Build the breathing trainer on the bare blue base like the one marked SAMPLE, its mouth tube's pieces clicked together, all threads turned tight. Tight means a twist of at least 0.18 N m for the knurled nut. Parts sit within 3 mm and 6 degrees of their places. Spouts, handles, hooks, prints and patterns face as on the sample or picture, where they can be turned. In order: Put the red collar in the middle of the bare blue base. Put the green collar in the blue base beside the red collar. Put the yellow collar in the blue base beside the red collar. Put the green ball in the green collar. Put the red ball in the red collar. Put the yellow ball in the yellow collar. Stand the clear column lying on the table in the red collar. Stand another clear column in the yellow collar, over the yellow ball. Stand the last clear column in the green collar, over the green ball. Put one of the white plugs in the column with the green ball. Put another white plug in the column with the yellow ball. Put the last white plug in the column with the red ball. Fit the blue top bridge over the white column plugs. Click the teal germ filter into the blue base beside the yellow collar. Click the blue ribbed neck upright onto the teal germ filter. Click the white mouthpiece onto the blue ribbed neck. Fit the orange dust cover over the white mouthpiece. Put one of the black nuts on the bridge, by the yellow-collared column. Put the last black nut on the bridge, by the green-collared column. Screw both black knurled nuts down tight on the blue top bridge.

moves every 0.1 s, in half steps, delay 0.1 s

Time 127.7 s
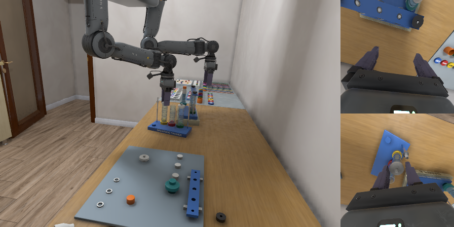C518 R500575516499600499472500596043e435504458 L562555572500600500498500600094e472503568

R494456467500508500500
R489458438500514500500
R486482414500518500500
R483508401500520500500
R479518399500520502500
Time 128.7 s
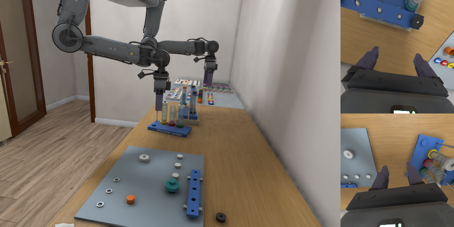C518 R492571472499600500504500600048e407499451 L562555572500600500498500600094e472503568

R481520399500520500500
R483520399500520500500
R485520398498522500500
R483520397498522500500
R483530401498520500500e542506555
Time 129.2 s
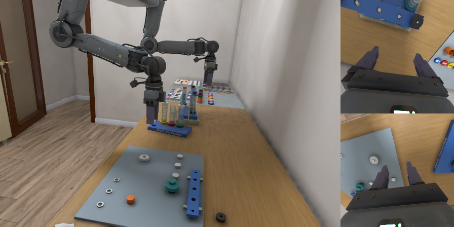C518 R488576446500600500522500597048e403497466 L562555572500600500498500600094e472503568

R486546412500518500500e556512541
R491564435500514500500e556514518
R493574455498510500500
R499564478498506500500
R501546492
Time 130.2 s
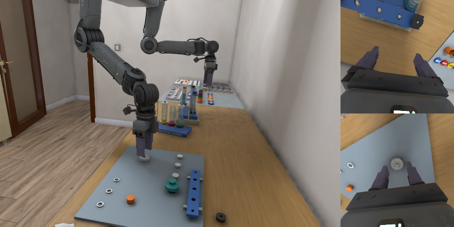C518 R484596424500600500538500593048e420500474 L562555572500600500498500600094e472503568

R500530498
R502534498
R502530500
R500518500
hold
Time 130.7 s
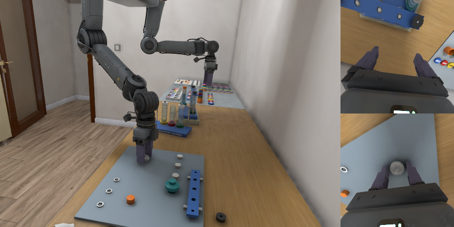C518 R484604424500600500538500593048e424501472 L562555572500600500498500600094e472503568

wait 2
R500500502500500500460
R500500500500500500460
R500500500500500500460
hold
R500500500500500500463
hold
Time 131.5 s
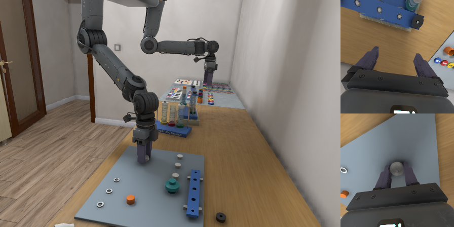C518 R484604424500600500538500593034e423501472 L562555572500600500498500600094e472503568

R500490500
R500472502
R503448508
R506426517500498500500
R510420533500494500500
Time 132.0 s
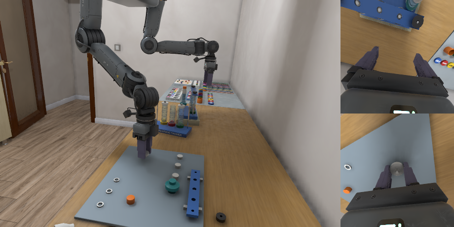C518 R484595425500600500538500593034e418500474 L562555572500600500498500600094e472503568

R518428556500490500500
R524444575502486500500
R526462590502484500500
R529474596500482500500
R529482598500482500500
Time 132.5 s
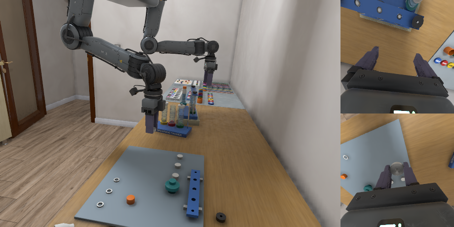C518 R490579444500600500526500596034e407498466 L562555572500600500498500600094e472503568

R529484596502484500500
R531482598502484500500
R531482596500482500500
R529484596500482500500
R529484596502482500500
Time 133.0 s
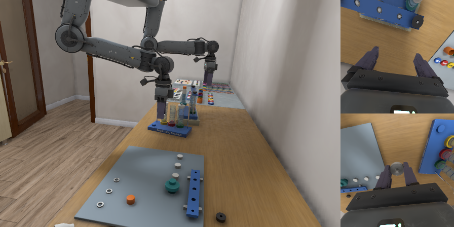C518 R498574471500600499510501600034e415501452 L562555572500600500498500600094e472503568

R529482598502482500500
R529482596502484500500
R529482596502484500500
R529482596502482500500
R528484590500484500500
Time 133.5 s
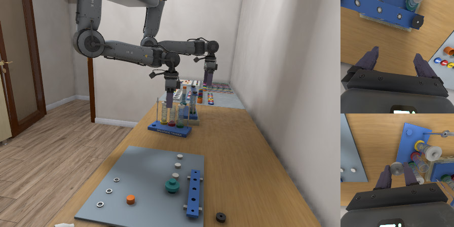C518 R506570498500600500493500600034e433504454 L562555572500600500498500600094e472503568

R522494571500488500500
R513510544500492500500
R504518521
R501510506502498500500
hold
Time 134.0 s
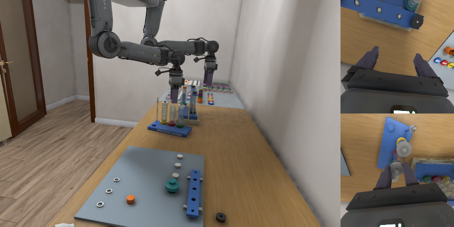C518 R510570511500600499485501599034e440504460 L562555572500600500498500600094e472503568

hold
R500500500
hold
R500504500
R500512498498500502500
R498516498
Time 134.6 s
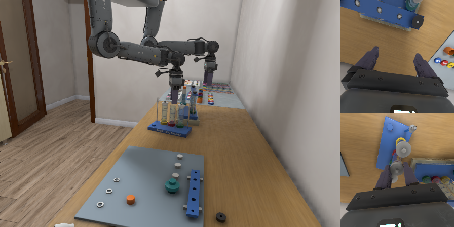C518 R510572511499600499484500599034e439504461 L562555572500600500498500600094e472503568

R500514498
R498512498
R498510500
R498512498
R496514498
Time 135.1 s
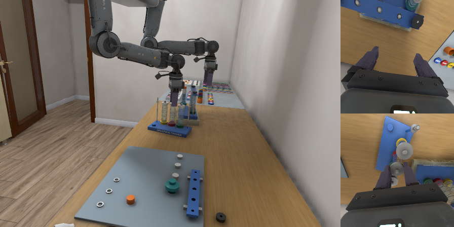C518 R510574511499600499484500599034e439504462 L562555572500600500498500600094e472503568

R496514498
hold
hold
R498506500
R500502500500500500510
R500500500500500500509
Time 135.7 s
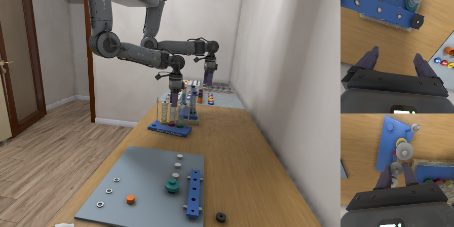C518 R510575511499600499484500599034e439504463 L562555572500600500498500600094e472503568

hold
hold
hold
hold
R500496500
R500480500
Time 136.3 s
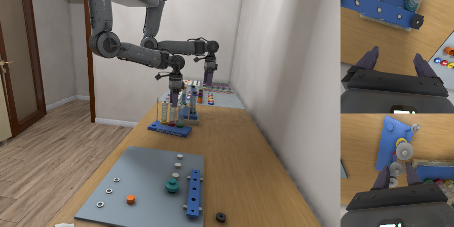C518 R510575511499600500484500599043e439504463 L562555572500600500498500600094e472503568

R501462492500498500500
R506456462500490500500
R508466430500480500500
R510492409500474500500
R511518401500472500500
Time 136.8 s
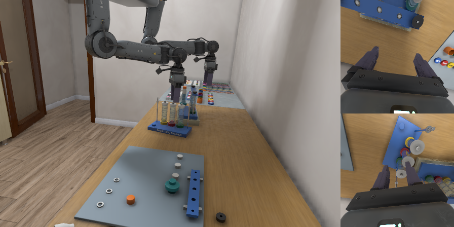C518 R512567498500600500471500596043e435504454 L562555572500600500498500600094e472503568

R512528397500472500500
R512528395500472500500
R512528395498470500500
R512528397498470500500
R514528395500472500500
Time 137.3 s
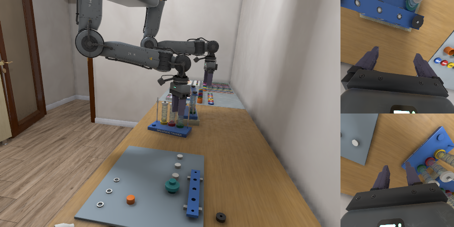C518 R515574472499600499448500585043e428504454 L562555572500600500498500600094e472503568

R512528395500472500500
R514526397500472500500
R514526395498472498500
R514528395498472498500e527502491
R512528395500470500500
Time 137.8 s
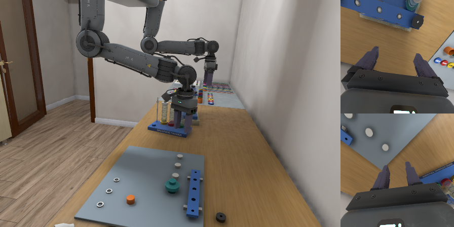C518 R519583439500600499425500566043e433504454 L562555572500600500498500600094e472503568

R514526397500470500500
R512526393498472500500
R512526395498472500500
R512526397500472500500
R512528395500472500500
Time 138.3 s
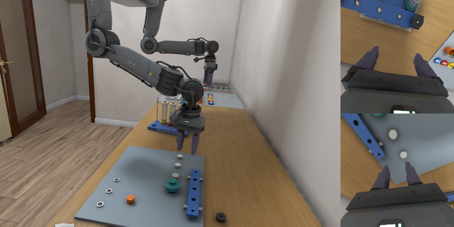C518 R522589413500600499410500544043e442503446 L562555572500600500498500600094e472503568

R512526395500472498500
R512524399500472498500
R513524407500474500500
R508518426500480500500
R506512450498486500500
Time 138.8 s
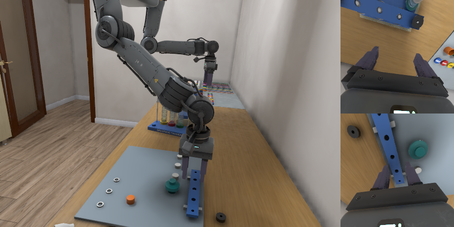C518 R526597386500600500402500520043e458496425 L562555572500600500498500600094e472503568

R499508478
hold
hold
hold
R502510502
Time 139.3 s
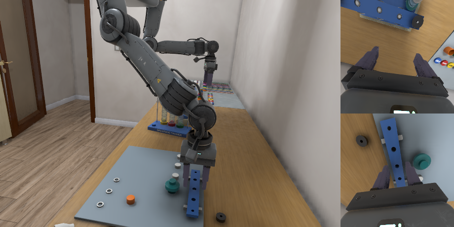C518 R526598381501600499401501515043e463492420 L562555572500600500498500600094e472503568

R502518502
R502520502
R500518500
R500510500
hold
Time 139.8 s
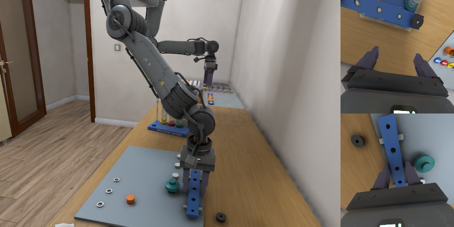C518 R526602381501600500401501516043e468489419 L562555572500600500498500600094e472503568

R498500500
hold
R500500500500502500460
R500500500500502500460
R500500500502500500460
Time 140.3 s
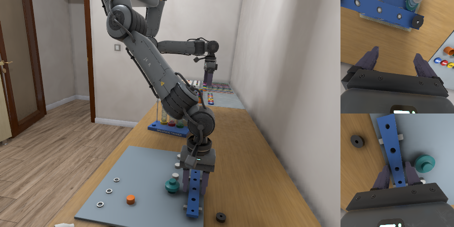C518 R526602381501600499401501516043e469489419 L562555572500600500498500600094e472503568

hold
R500500498500500500464
hold
R500496500
R500480504
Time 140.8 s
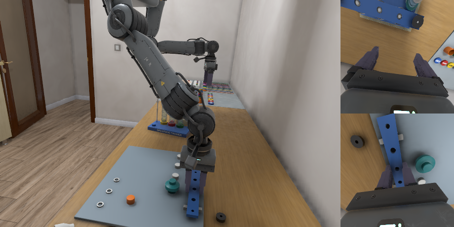C518 R526602381500600500401500516029e469489419 L562555572500600500498500600094e472503568

R498464514500504500500
R495460544500516500500e434544547
R492464574500530500500
R487470593500536500500
R489472595500538500500
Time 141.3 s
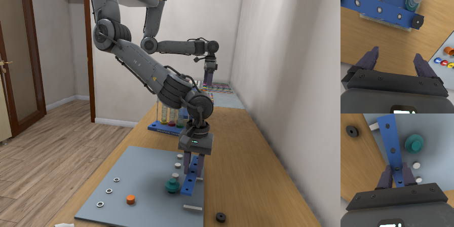C518 R524593393500600499405501532029e455498428 L562555572500600500498500600094e472503568

R489474595500538500500
R491476598502538500500
R489476599502538500500
R491476598500538500500
R489476595500536500500
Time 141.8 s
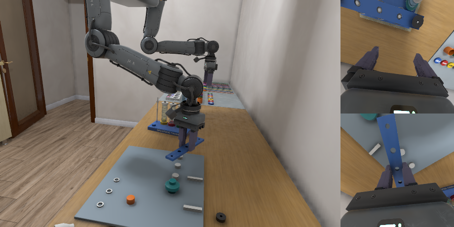C518 R521585420501600500423501564029e441504448 L562555572500600500498500600094e472503568

R489474595500536500500
R489474595502538502500
R489476595502538500500
R489476595500536500500
R487474595500536500500
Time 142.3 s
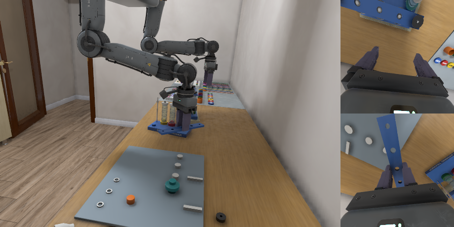C518 R518578449500600500454500589029e429504456 L562555572500600500498500600094e472503568

R489474595500538500500
R489474595502538500500
R489474595502536500500
R489476595500536502500
R491474596500538502500
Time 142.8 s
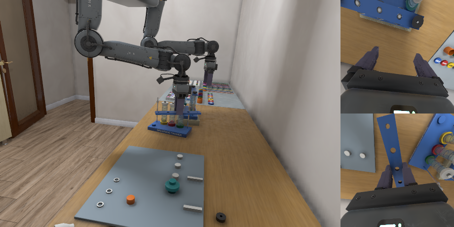C518 R515571473500600500484500599029e428504455 L562555572500600500498500600094e472503568

R489474593502538500500
R489474595502536500500
R489474595500536500500
R490476591500536500500
R490480583502534500500
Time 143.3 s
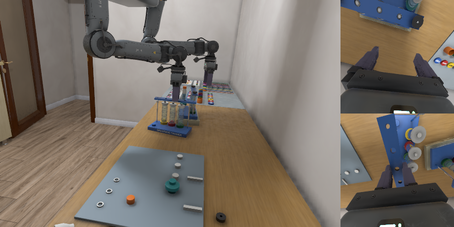C518 R512564500500600500520500598029e437504453 L562555572500600500498500600094e472503568

R493496562502524500500
R496514536500514500500
R498512514
R500504504
hold
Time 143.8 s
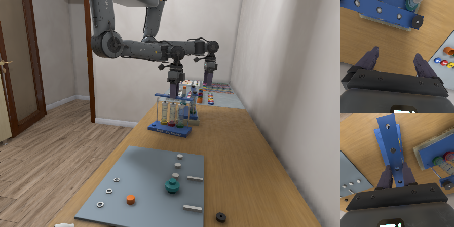C518 R510564512500600500536500593029e442504458 L562555572500600500498500600094e472503568

hold
R500506500500502500500
R500512498
R500512498
R500510500
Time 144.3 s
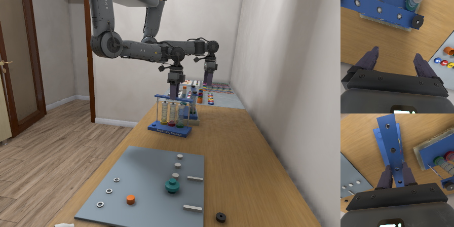C518 R510566511500600500537500593029e442504459 L562555572500600500498500600094e472503568

R500508500
R500506500
R500504500
hold
hold
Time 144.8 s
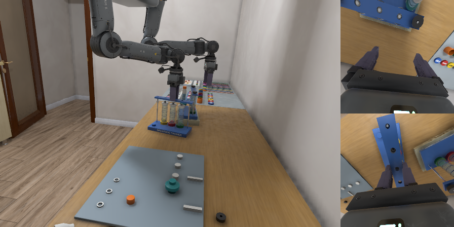C518 R510568511500600500537500593029e441504461 L562555572500600500498500600094e472503568

R500506500
R500514500e498498516
R500516500
R500512500
R500512498
R500512500
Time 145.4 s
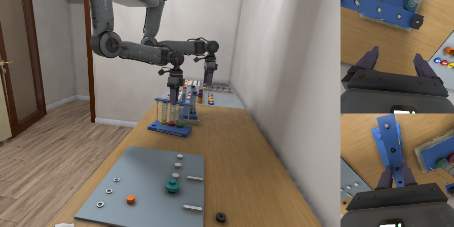C518 R510571511500600500537500593029e440504464 L562555572500600500498500600094e472503568

hold
hold
R500504500
R500498500
R500492500
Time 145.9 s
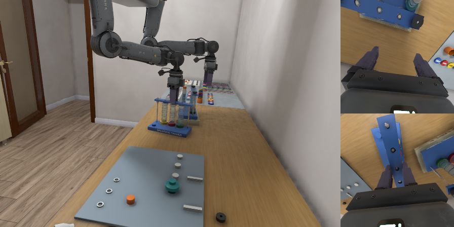C518 R510571511500600500537500593029e440504464 L562555572500600500498500600094e472503568

R500486500
R500482500
R500478500
R500476500
R500480498
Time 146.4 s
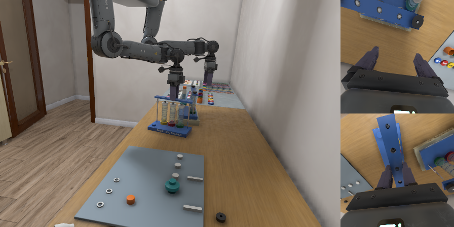C518 R510566511500600500537500593029e442504460 L562555572500600500498500600094e472503568

R500488500
hold
hold
hold
R500506500
R500512500
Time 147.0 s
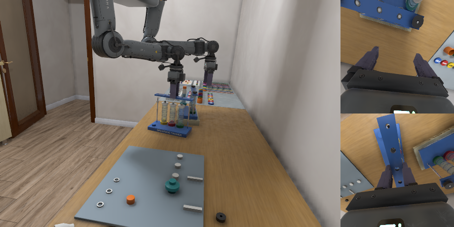C518 R510564511500600500537500593029e443504459 L562555572500600500498500600094e472503568

R500512500
R500510500
R500508500
R500506500
R500504500
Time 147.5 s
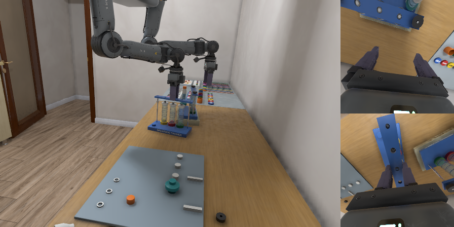C518 R510567511500600500537500593029e441504461 L562555572500600500498500600094e472503568

hold
hold
R500506500
R500514500
R500516502
